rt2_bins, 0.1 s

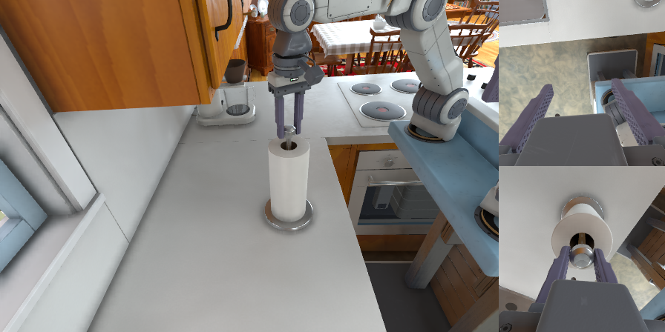R 724 21 279, 0 0 -100, -92 -39 0, 31. L 521 317 467, 0 0 -100, 0 -100 0, 80. Camera 759 557 599, 10 -78 -61, -99 -5 -8

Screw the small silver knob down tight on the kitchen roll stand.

0 128 128 128 128 128 89 255 128 128 128 128 128 128 0
